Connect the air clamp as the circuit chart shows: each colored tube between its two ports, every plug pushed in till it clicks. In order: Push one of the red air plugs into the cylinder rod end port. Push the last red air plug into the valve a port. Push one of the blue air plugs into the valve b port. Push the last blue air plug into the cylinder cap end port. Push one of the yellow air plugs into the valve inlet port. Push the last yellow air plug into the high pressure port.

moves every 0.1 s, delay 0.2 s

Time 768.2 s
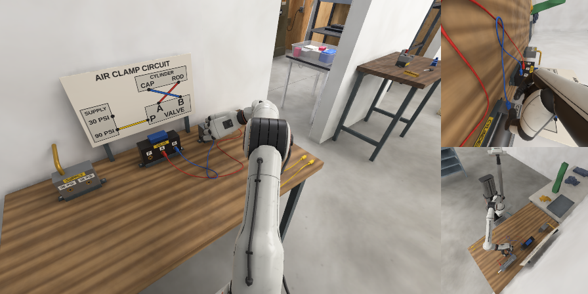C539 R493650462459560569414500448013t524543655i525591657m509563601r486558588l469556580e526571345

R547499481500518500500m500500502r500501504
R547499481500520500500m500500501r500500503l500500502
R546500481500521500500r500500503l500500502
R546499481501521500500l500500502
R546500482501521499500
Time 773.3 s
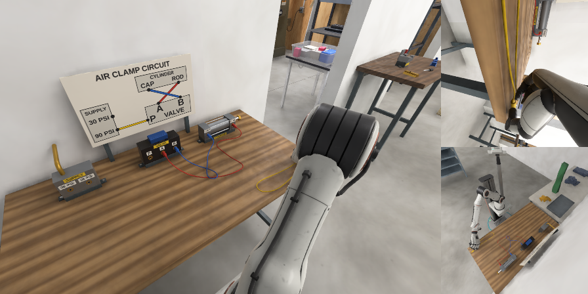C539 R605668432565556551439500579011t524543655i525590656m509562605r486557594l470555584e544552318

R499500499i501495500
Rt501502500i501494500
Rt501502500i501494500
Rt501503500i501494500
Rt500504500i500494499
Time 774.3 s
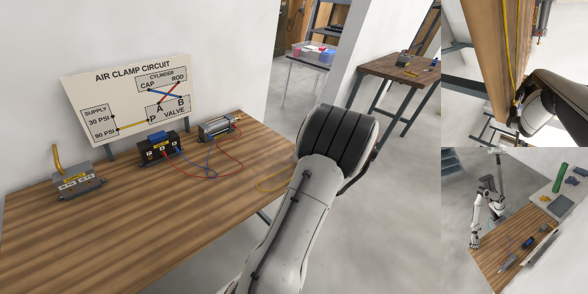C539 R605668432565556551439499579001t524549655i526581657m509562604r486557593l470555584e544552318

Rt501507497m500500496r500500496l501501496
R499499499m500500496r500500496
R498492499m500500496r500501496l500501497
R496482499t501506498i501493497m500500496r499501496l500501497
R490468498499497499500i501494497m500500496r499501496l500501497
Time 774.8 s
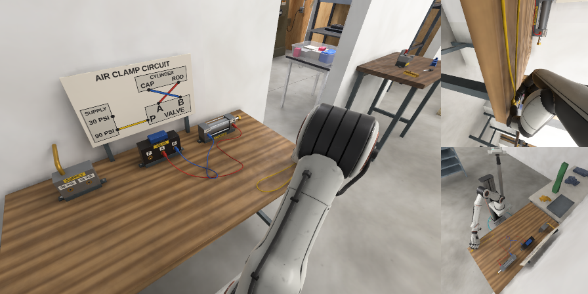C539 R605667432565556551439499579000t524550654i526580657m509562596r486558586l470557577e543552317

R482461497499493499500t501503499i501496499m500500496r499501496l500501497
R469466495498491499500i501496498m500501497r500502498
R456478493498490498500t501504498i501495498
R448488492498489498500t500506498i501494497m500501499r500502499
R446496491498488498500t500506497
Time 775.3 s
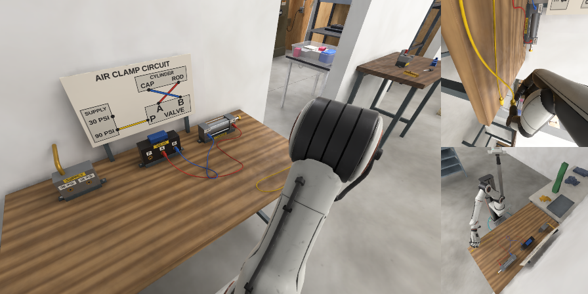C539 R594652431561556556431502572001t525549655i526580657m509563591r486559581l469559573e534543307

R444499491498487498500t500507497i501493496m500501499r499501498l500501499
R444500491498486498500t501508497i501492496
R445500491498486498500
R445500492498485498500
R445499492498485498500
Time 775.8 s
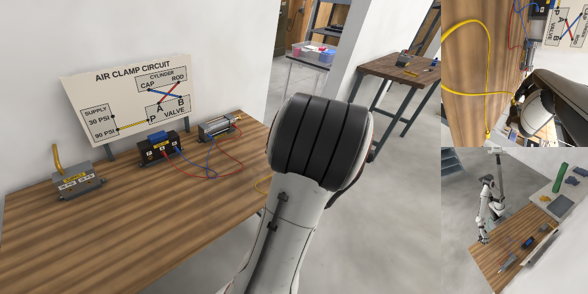C539 R565650427550555567417508555001t524550655i526580657m509564589r485561579l469560572e525539299

R446500491498485498500
R445500491498484498500
R445500491498484498500
R445500491499484498500
R446499491499484498500
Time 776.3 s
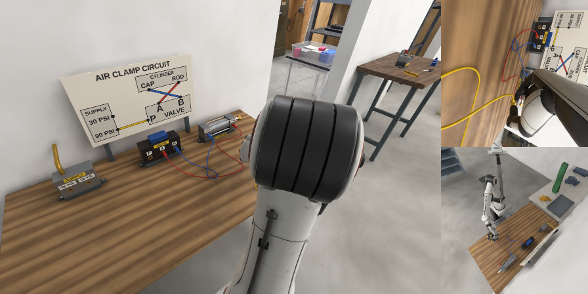C539 R532650423531555577405516527001t524550655i526580657m509564589r485561579l469560572e519537294

R446499491499484498500
R446500491499484497500
R446500492499484497500
R446499492500484498500
R446499491500484498500
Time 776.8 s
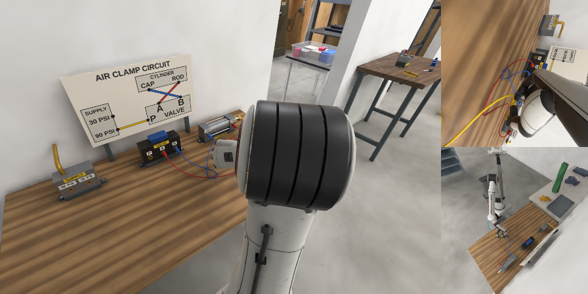C539 R502650419513555583403522500001t524550655i526580657m509564589r485561579l469560572e515536291

R446499491500485498500
R446499492501485498500
R446500491501485498500
R446500491501485498500
R446499491500485498500
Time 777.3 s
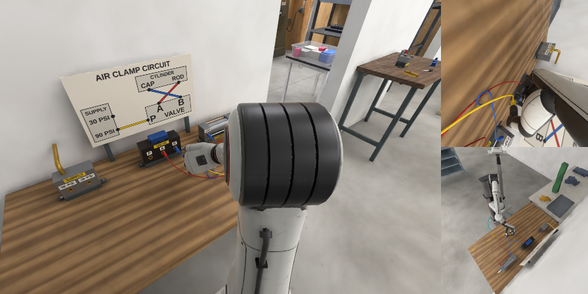C539 R475649415495554584407527477001t524550655i526580657m509564589r485561579l469560572e511536292

R446499492500486498500
R447499493501487499500
R450500495501488499500
R454499499501489499500
R461499505501491500500
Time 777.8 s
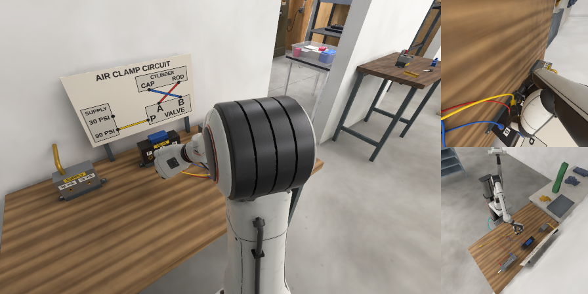C539 R445649411478553582416532457001t524550655i526580657m509564589r485561579l469560572e506538297

R468499509501493500500
R476499511500495500500
R483499512500497501500
R489500510500498501500
R494500506
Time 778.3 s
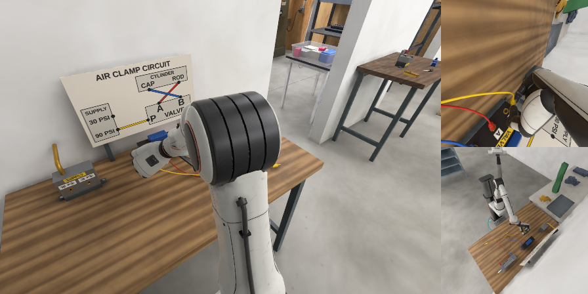C539 R426649416470553579423535447001t524550655i526580657m509564589r485561579l469560572e501541306

Rt501506497i501493497
R500498500t501504498i501496498
Rt501503498m500499501r500500501l501499501
Rt501503499m500499502
Rr500500502l501499502
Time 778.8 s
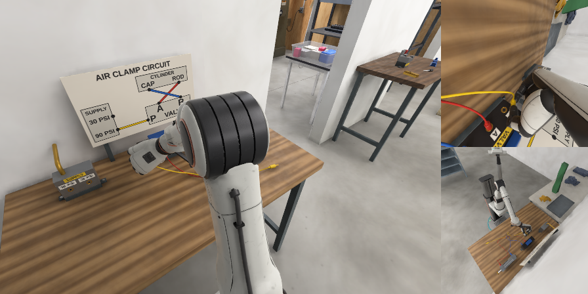C539 R424649418469553579423534446001t524550655i526580657m509564589r485561579l469560572e500542308

Rm500500502
R502500499
hold
hold
hold
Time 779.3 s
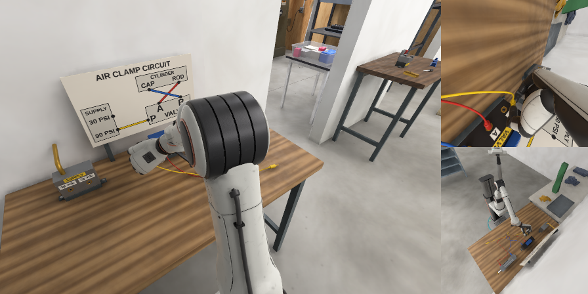C539 R425650418469553579423534446001t525549655i526580657m509563592r485560582l469559574e500542308

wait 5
R502503501
R502507503
R503511504
R503511505
R502510505500501500500
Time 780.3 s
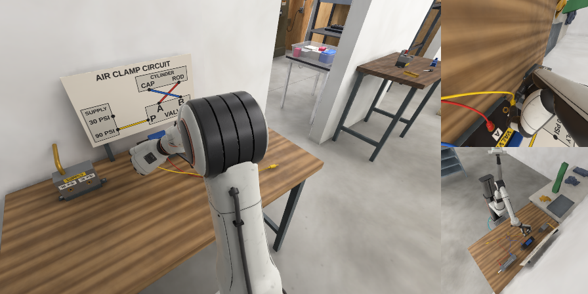C539 R425653419469553579423534446001t525549655i526580657m509563592r485560582l469559574e499543310

R501508505
R500505503
R500502502
R500500501
hold
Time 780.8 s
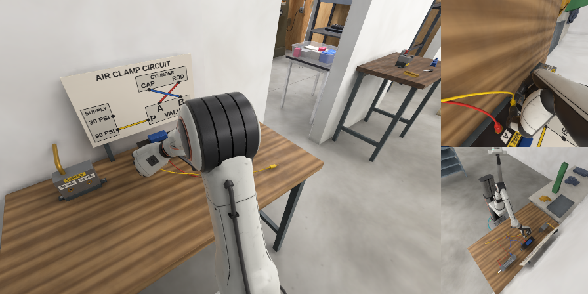C539 R425657421469553579423534447001t525549655i526580657m509563592r485560582l469559574e498545314

hold
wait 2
R500498500
R499498501
R498499502
R498499502
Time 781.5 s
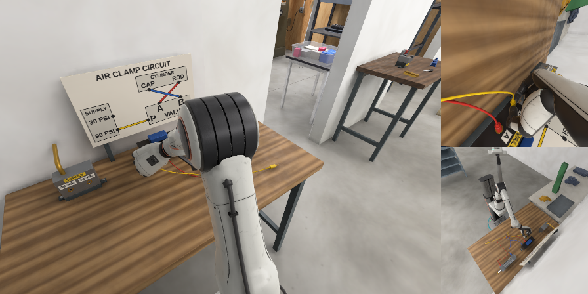C539 R425657422469553579423534447001t525549655i526580657m509563592r485560582l469559574e498545314

R498499503
R499499503
R499499502
R499499501
hold
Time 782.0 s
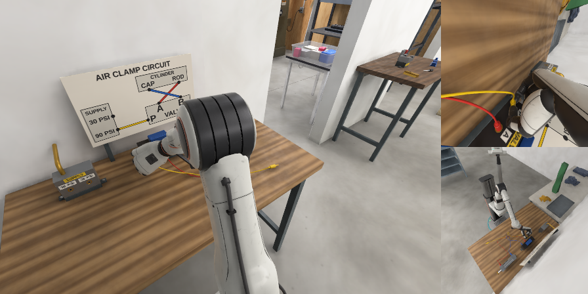C539 R424657424469553579423534447001t525549655i526580657m509563592r485560582l469559574e497546316

hold
Rt500505498
Rt500506498i501495498m500500499r500500499l500500499
R500499501t500511496i501491496r500499500l501500500
Rt502517492i503485492m499500500
R499499502t502522489i504480488r500501500l501500500
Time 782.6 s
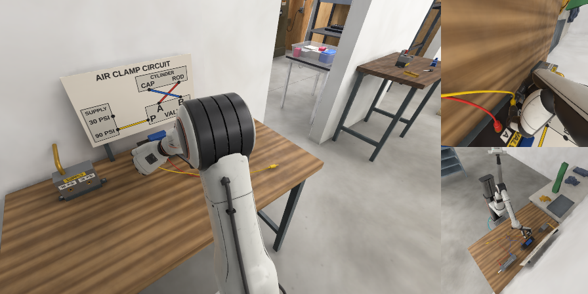C539 R423657424469553579423534447001t525549655i526580657m509563592r486560581l469559574e497546316

R498499502m500500499r500501498l500500499
R498499503t503522489i503479488r500501498
R497499504m500501498l500501499
R497499504i504479487
R497499505
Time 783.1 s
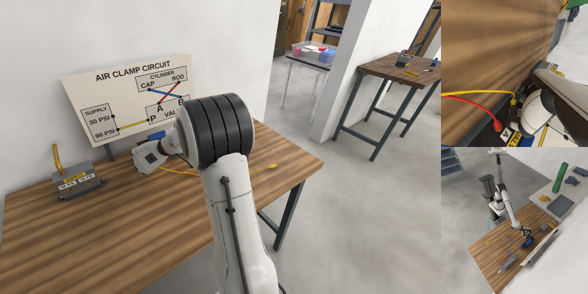C539 R423657425469553579423534447000t525550655i526579657m509563591r486560580l469559573e496547317

R496499506
R495499507
R495499508
R495499509
R496499507
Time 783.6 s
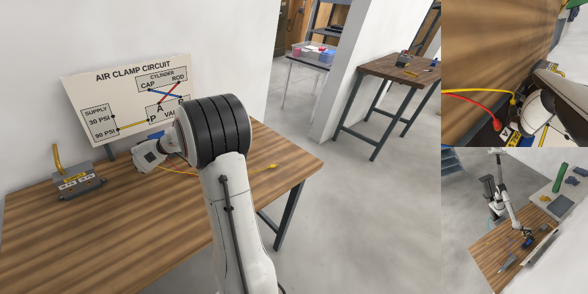C539 R421657427469553579423534447001t526550655i527579656m509564590r486561580l469560573e495547318

hold
hold
R497499505
R498499503
R500499501
R501499500
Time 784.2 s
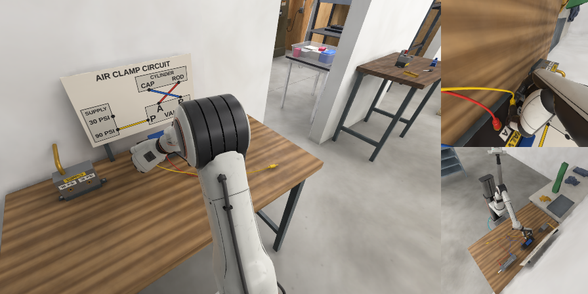C539 R421657427469553579423534447001t526550655i527579656m509564590r486561580l469560573e495547318

R502499498
R503499497
Rt501521489i503481488m500500499r500501499l501500499
R502499497i504480488
Rt502522488i503479487
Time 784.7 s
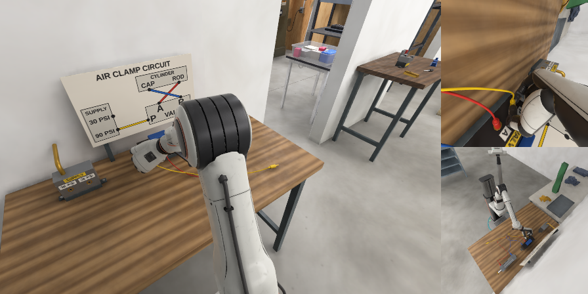C539 R422657426469553579423534447000t526550655i526579657m509564590r486561580l469560573e496547317

hold
Rt503517491i503483490
R501499498t501506497i501494497
Rt500499500i501500500
Rt500498500i500501500
Rt500498500i500502500
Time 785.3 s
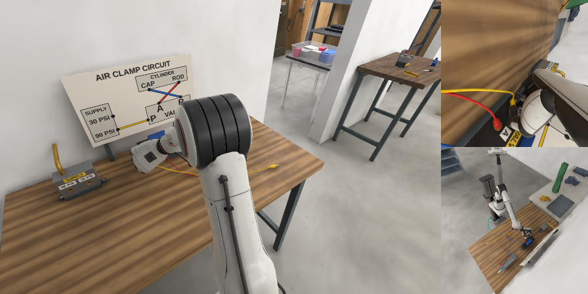C539 R422657426469553579423534447002t524549655i526580658m509564589r486561579l469560572e496547317

R501499498t500498499i499502499
R502498497t500495500i499507499m500499503r500499502l500499502
R503493493t501493499i499509499m500499508l501496504
R505488489500501500500t500496500m500499508r500497508l500499506
R515483485500505501500t500499500m500500509r500498505l501497506
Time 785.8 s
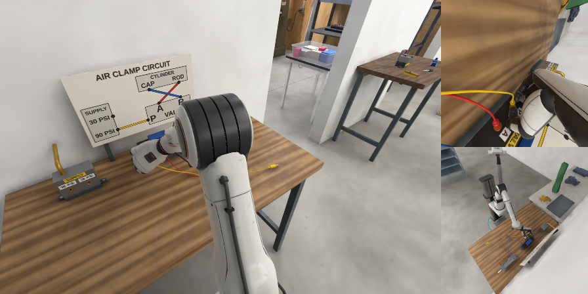C539 R423655424469553579422534447012t524543655i525589656m509563594r486560582l469557575e497546316

R528483484499510501500m500499508r500496506l501499508
R541488491498515502500m500499507r500497505
R548496499498518503500m500500503
R552500502499520503500m500500502r500500503l500500502
R552500502499521503500r500501502
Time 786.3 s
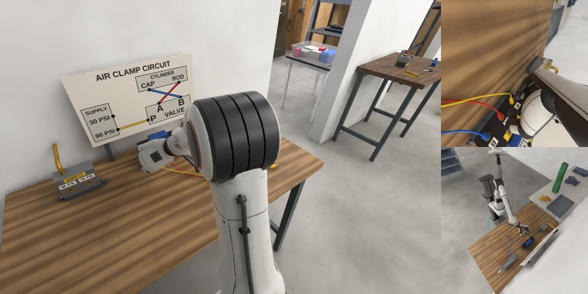C539 R443650420487554583410529467012t524543655i525591656m509562604r486555591l470556584e504539303

R552500502499522503500
R552500503499523503500r500501502
R552499503500524504500
R552499503501524504500
R548500502501523503500
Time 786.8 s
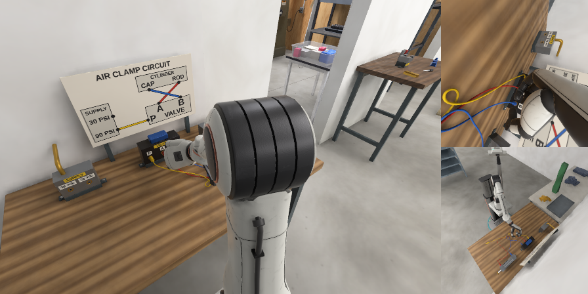C539 R472650421517556581402521506012t524543655i525591656m509562605r486557594l469555585e509537294

R543499503501521502500
R541499503501520502500
R539498502501518502500
R538498502501518502500
R539498503502518502500
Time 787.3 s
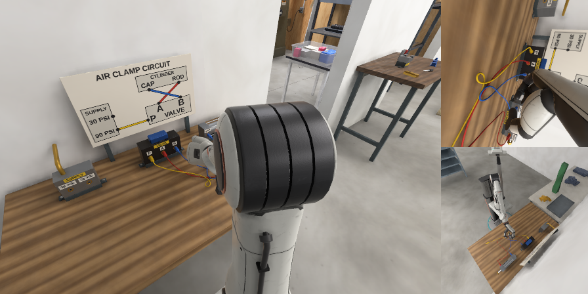C539 R494650422539557572409515538012t524543655i525591656m509562605r486557594l469555585e511536290

R539499503502518502500
R541499503502519501500
R546500503503521501500
R551500503503522502500
R554500503503523502500
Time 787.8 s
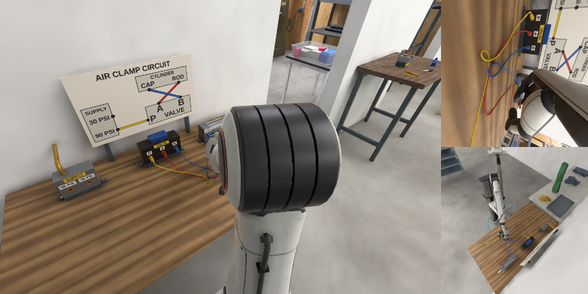C539 R516650423559557557426509567012t524543655i525591656m509562605r486557594l469555585e511536291

R553500504504522501500
R549503503503519500500
R544506503503517500500
R537510502503514499500
R529513502502511499500
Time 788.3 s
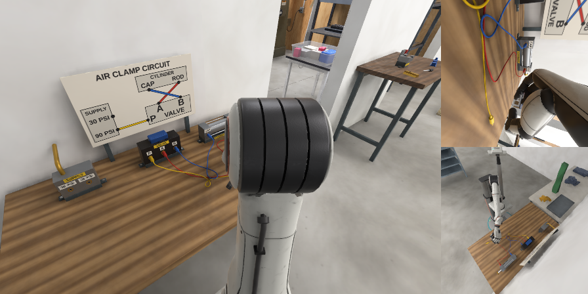C539 R546652423574558533458501591012t524543655i525591656m509562605r486557594l469555585e513538298

R522513502502508499500
R516512501501505499500
R511510500
R507506500
hold
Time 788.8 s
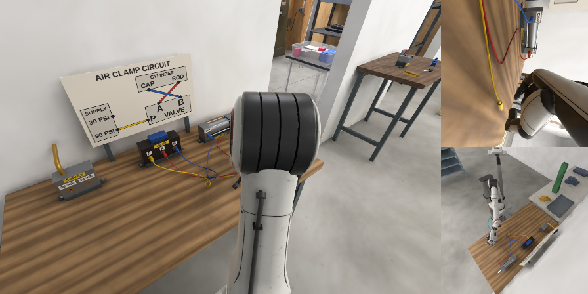C539 R556658423577558527467500594012t524543655i525591656m509562605r486557594l469555585e515540306

hold
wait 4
R499500500
hold
hold
R500499499
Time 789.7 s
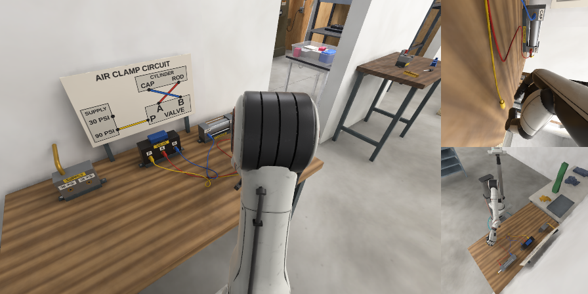C539 R556659423578557527467500594012t524543655i525591656m509562605r486557594l469555585e515541308

R501499499
R503502500
R506506501
R508511501
R508514501501500501500
R506514501
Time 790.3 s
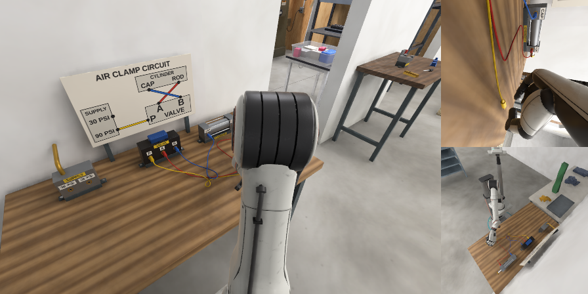C539 R558662424578557527467500594012t524543655i525591656m509562605r486557594l469555585e516542310

R502512500
R500508500
R500505499
R500502499
hold
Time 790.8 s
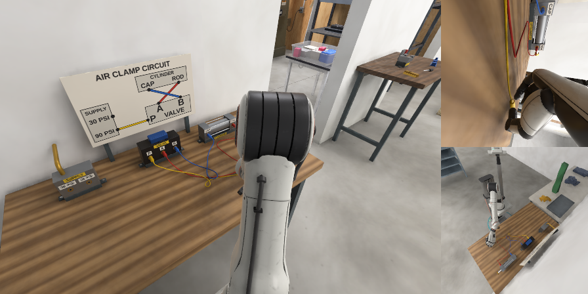C539 R560668424577558527467499595012t524543655i525591656m509562605r486557594l469555585e517544315

hold
R500500499t501505500i500495500
hold
Ri500495500
R500500500t501502500i501495500
Rt501502500i501495500
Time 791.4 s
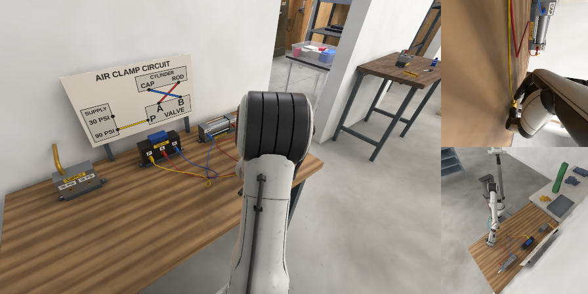C539 R560668424577558527467499594006t524547655i525587657m509562605r486557594l469555585e517544315

Rt501503500i501495500
Rt500503500i500495500
Rt500504500i500495500
Rt500500499i500498499
Rt501503498i501496497m500500498r499501498l501500498
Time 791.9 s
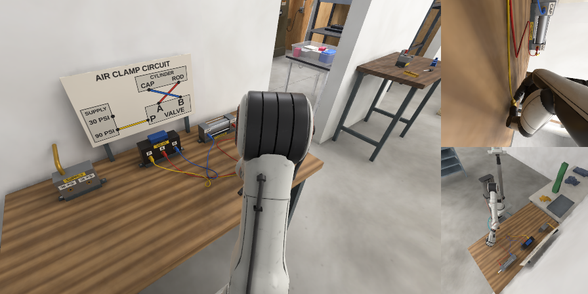C539 R560668425577558527467499594001t524549655i526582657m509562605r486557594l469555585e517544315

Rt501505497i501494496m500500495r500500496l501501496
Rt501507497i501493496r500500496
Rt501507497i501493497m500500495r500500496l501501496
Rm500500496r500500496l501501497
R500499499m500500496r500500496l501501497
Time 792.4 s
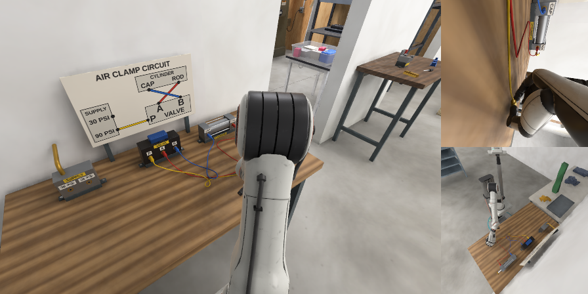C539 R560668424577558527467499594000t524550654i526580656m509562600r486557589l470556580e517544315

R499492498m500500496r500501496l500501497
R497482498t501505498i501494498m500500496r500501496l500501497
R490469497i501495498m500500496r500501496l500501497
R482462495t501504499i501496498m500500496r499501496l500501497
R469466490t501503499m500501497
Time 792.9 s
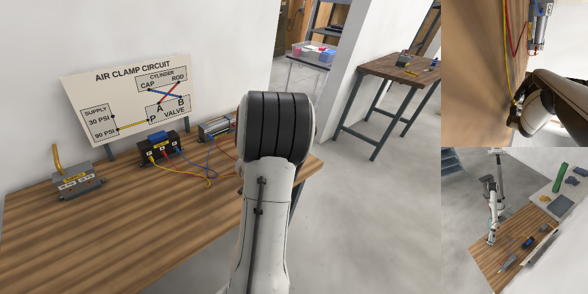C539 R559663424577558527467499594000t524550654i526580657m509562594r486558584l470558576e516541309

R457477485t501504499m500502498r499502498l500501498
R450489483t501505498i501495498
R448496483t501506497i501494497m500501499r500502499
R447500482t501507497r500502499
R447500482i501493497
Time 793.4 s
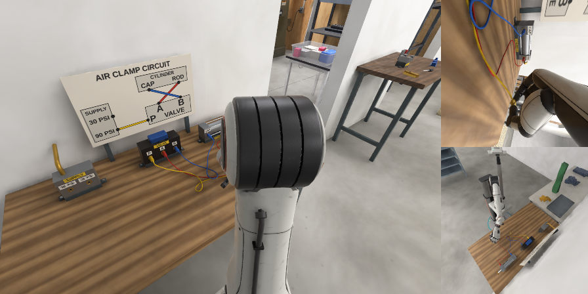C539 R538650418577558528467499594001t525550654i526580657m509564590r486560580l469560572e510537296

R448500482
R447499482
R447499482
R447500482499500499500
R448501482499496500500
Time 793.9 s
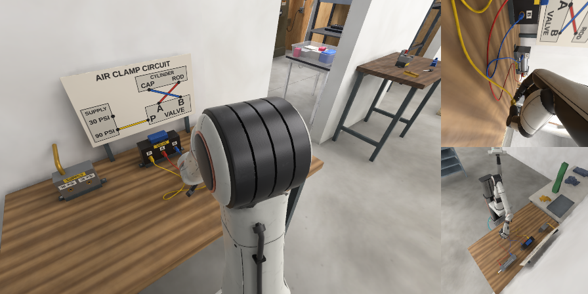C539 R509650408577558528467499594001t525550654i526580657m509564589r486561579l469560572e504537293

R447500482499491500500
R448499481499486500500
R448499481499483500500
R449500481499480501500
R449500481499478501500
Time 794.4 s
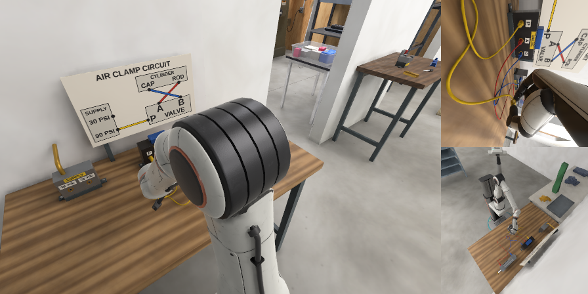C539 R481650399572557539452500588001t525550654i526580657m509564589r486561579l469560572e500537290

R451500481499478501500
R450499482499477501500
R450499482499476501500
R451500482499475502500
R451500482499474502500
